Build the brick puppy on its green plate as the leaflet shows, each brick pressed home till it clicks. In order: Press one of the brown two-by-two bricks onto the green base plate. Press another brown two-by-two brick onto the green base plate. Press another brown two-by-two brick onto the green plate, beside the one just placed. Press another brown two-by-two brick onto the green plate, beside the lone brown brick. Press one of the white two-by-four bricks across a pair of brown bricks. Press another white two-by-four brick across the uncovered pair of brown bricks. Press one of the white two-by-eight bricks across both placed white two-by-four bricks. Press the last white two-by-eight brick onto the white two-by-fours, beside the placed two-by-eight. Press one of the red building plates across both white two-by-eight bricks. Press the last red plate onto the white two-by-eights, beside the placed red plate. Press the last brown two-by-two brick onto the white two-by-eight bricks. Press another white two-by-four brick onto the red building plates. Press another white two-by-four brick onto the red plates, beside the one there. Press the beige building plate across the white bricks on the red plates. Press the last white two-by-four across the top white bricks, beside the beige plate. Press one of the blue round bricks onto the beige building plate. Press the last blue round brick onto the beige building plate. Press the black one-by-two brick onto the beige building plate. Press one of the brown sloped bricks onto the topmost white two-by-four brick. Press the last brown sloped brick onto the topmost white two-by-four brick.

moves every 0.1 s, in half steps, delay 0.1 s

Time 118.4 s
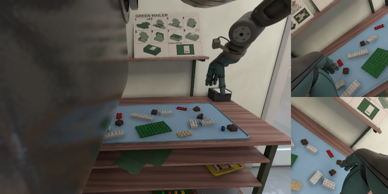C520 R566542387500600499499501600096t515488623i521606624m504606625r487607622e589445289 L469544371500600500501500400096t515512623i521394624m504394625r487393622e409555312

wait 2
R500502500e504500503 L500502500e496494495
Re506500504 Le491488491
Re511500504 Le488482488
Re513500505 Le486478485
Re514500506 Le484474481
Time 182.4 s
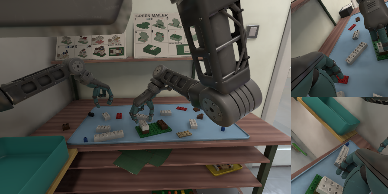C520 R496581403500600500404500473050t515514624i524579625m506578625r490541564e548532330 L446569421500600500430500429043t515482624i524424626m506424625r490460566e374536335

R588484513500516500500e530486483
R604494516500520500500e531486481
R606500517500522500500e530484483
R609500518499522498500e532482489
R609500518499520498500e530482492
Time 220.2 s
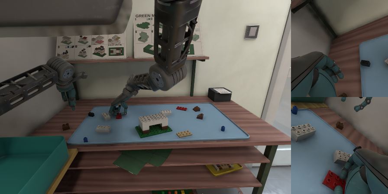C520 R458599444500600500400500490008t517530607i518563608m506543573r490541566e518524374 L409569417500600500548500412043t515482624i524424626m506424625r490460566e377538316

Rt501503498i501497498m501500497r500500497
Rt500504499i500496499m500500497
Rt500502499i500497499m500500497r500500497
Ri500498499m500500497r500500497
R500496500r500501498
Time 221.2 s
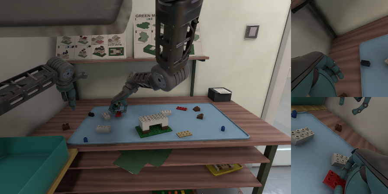C520 R459593444500600500401500490008t518531606i518563607m506543568r490542560e521524373 L409569417500600500548500412043t515482624i524424626m506424625r490460566e377538316

R545440469500494500500
R569446453500492500500t500502499i501496499m500500499r500500499
R585456441498490501500t500503499
R594464437498488501500m500500498r499500498
R594470437500488500500t500504498i501495498m500500498
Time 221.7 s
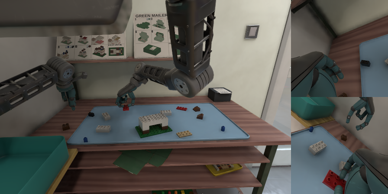C520 R473581434500600500401500484008t518531606i518563608m506544567r490542559e536527364 L409569417500600500548500412043t515482624i524424626m506424625r490460566e377538316

R594476437500488500500r500501498
R596484436498488501500m500500499
R597492435498488501500
R591498440500488500500
R578502446500490500500e553480448
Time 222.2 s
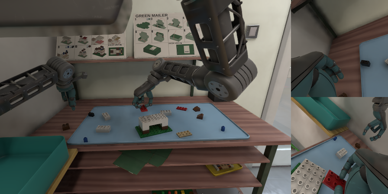C520 R499577416500600501404500473008t518531606i518562608m507544565r490543557e560523346 L409569417500600500548500412043t515482624i524424626m506424625r490460566e377538316

R562504459500492500500
R549506468499494498500t500502499i500497499m500500501r500499501
R532508478499496498500m500500502r500499502
R517510489r500499502
R505508496498498501500r500500502
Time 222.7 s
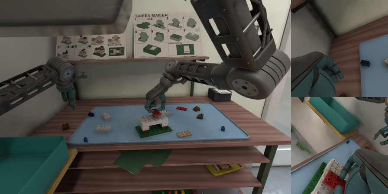C520 R510578408500600501405500468008t518531607i518562608m507544567r490542559e566519339 L409569417500600500548500412043t515482624i524424626m506424625r490460566e377538316

hold
hold
hold
R501508502500496500500
R501516502501492497500
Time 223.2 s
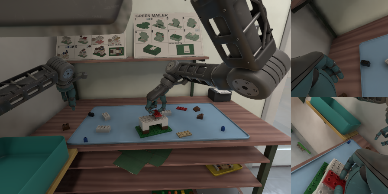C520 R510579408500600500406500467008t518531607i518562608m507544567r490542560e566519339 L409569417500600500548500412043t515482624i524424626m506424625r490460566e377538316

R501516502501492497500
R498512501
R500510500
R500508500i501496498m500500501
R497504499
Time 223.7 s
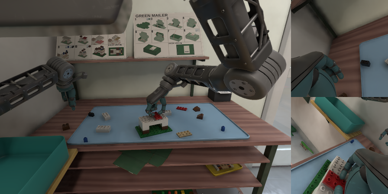C520 R510582408501600500407501464008t518531607i518562608m507544567r490542560e565520340 L409569417500600500548500412043t515482624i524424626m506424625r490460566e377538316

hold
R501502497500502500500t499503499m500500499r500500499
R504502500t499504498
R501502502500500500500i501495498m500500498r500500498
R497502504500496500500m500500498
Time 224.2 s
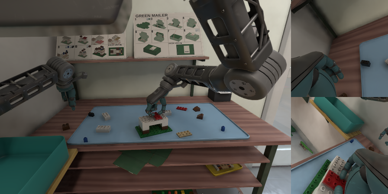C520 R510582408501600500407501464008t517531607i518562607m507544566r490542559e565520340 L409569417500600500548500412043t515482624i524424626m506424625r490460566e377538316

R499502498500498500500r500501499
R502502495500502500500
R504502498500502500500
R502502504500496500500
R500502504500496500500
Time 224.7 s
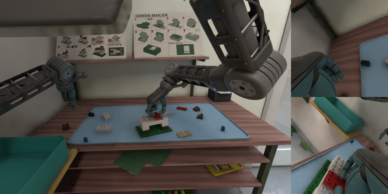C520 R510582408500600500407500463008t517531607i518562607m507544565r490543558e565520340 L409569417500600500548500412043t515482624i524424626m506424625r490460566e377538316

R498502501500500500500
hold
R499502498500502500500
hold
hold
R500500500
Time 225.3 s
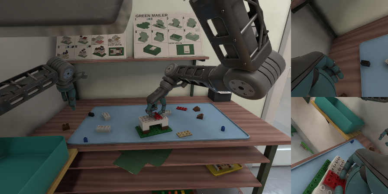C520 R510582408500600500407500464008t517531607i518562608m507544565r490543558e565520340 L409569417500600500548500412043t515482624i524424626m506424625r490460566e377538316

R500498500500502500500
R500496500500506500500
R501498497500512500500
R501502497500510500500
R501506497
R499504498
